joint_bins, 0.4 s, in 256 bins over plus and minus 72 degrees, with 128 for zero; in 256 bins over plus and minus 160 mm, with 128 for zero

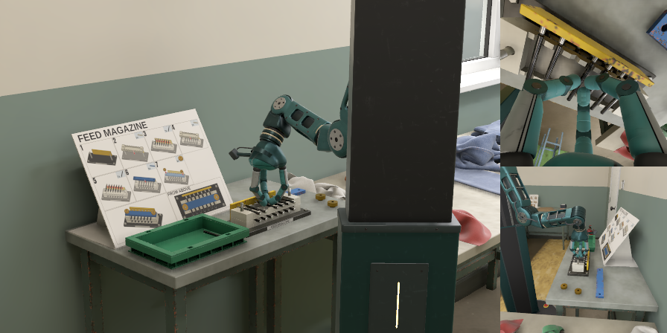R joints -35 15 88 41 -107 89, 344 267 59, 0 0 -100, 72 -69 0, 7, tips 0 -14 151, 9 5 150, -10 6 150. Torso joints 836. Base. Camera -1674 256 707, 96 3 -27, 3 -100 0

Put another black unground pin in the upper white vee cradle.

128 128 127 128 128 128 87 128 118 128 140 134 129 117 134 129 128 128 128 128
